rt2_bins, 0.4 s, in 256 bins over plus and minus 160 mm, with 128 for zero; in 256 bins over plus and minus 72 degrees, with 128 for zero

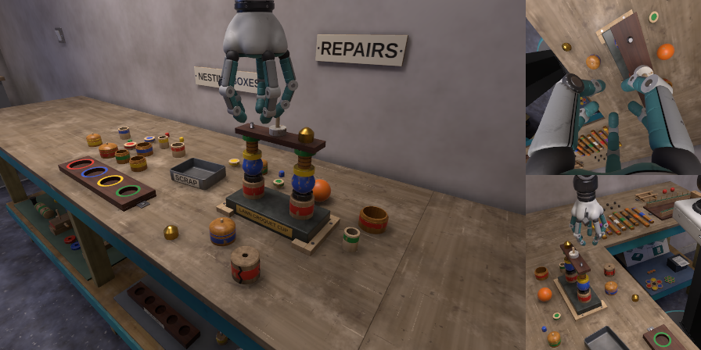R 542 -5 260, 0 0 -100, 37 -93 0, 50, tips 0 -33 146, 32 -11 146, 20 27 146, -19 27 146, -31 -10 146. Base. Camera 232 -396 387, 57 69 -45, 77 -64 -1

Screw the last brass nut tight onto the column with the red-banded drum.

0 77 165 104 128 128 199 174 128 128 128 128 128 128 128 128 128 128 128 128 128 128 128 128 128 128
